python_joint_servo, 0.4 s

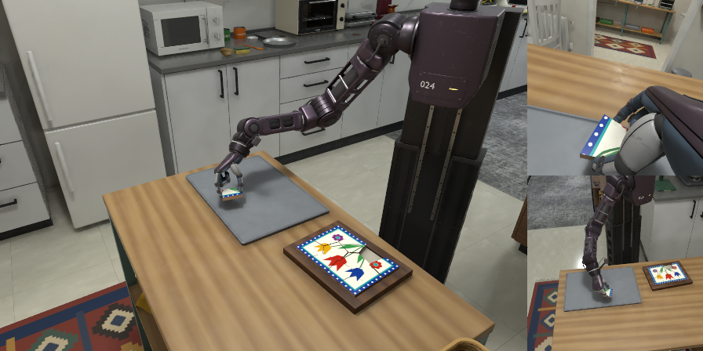R joints -8 32 30 83 56 -52 10, 418 -444 58, 30 40 -87, 80 -60 0, 30, tips 12 10 104, 12 67 106, 6 38 53, -8 34 48, -18 35 43. Torso joints 777. Base. Camera 1174 198 683, -71 -49 -50, -56 83 -2
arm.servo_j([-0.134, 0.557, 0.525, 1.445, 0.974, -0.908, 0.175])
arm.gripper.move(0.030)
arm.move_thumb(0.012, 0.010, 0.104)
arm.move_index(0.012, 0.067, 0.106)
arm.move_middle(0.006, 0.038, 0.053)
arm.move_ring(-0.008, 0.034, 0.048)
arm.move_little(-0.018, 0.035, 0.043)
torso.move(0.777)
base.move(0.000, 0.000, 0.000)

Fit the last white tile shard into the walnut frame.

arm.servo_j([0.005, 0.589, 0.264, 1.431, 1.195, -1.046, -0.149])
arm.gripper.move(0.015)
arm.move_thumb(0.014, 0.020, 0.104)
arm.move_index(0.013, 0.056, 0.105)
